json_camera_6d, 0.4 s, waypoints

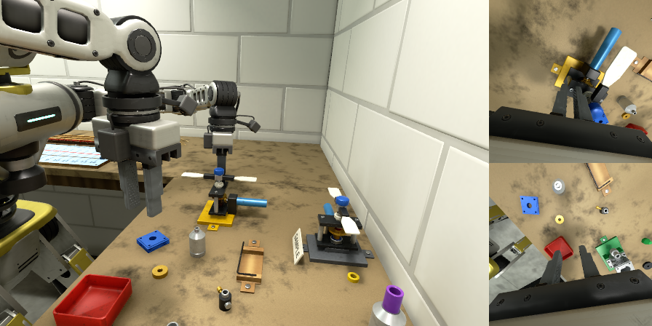R -146 58 397, -3 94 33, 89 18 -42, 32. L -60 37 713, -4 97 24, 11 24 -97, 12. Base. Camera 1210, 3 -94 -33
{"right": {"position": [-0.146, 0.058, 0.397], "rotation": [0.459, -0.279, 0.843, 0.888, 0.178, -0.425], "gripper": 0.032}, "left": {"position": [-0.060, 0.037, 0.713], "rotation": [0.993, 0.018, 0.113, 0.106, 0.239, -0.965], "gripper": 0.012}, "base": [0.000, 0.000, 0.000]}

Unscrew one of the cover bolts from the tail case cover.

{"right": {"position": [-0.145, 0.058, 0.397], "rotation": [0.459, -0.279, 0.843, 0.888, 0.178, -0.424], "gripper": 0.032}, "left": {"position": [-0.059, 0.040, 0.714], "rotation": [0.682, 0.201, -0.703, -0.730, 0.132, -0.670], "gripper": 0.012}, "base": [0.000, 0.000, 0.000]}
